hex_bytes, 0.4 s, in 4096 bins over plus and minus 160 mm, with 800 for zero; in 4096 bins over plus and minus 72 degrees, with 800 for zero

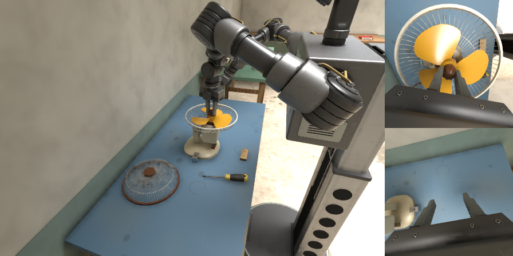R 131 515 1217, -52 84 15, 28 1 96, 66. L 75 491 895, 0 100 0, 75 0 -66, 27. Base. Camera 728, -2 55 84, 100 3 0

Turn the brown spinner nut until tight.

8008008008008008006717FD8008028007FAD00D63800800800
